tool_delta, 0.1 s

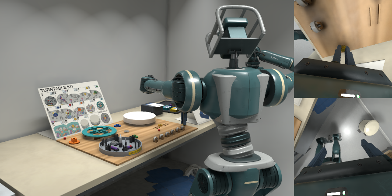R 599 268 1603, 0 100 -1, 97 0 25, 110. L 231 501 1691, 0 100 0, -34 0 94, 13. Base. Camera 531, 0 20 98, 100 -1 0

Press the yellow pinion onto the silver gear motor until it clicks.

R500500500 L525491471500500500487 B500500500
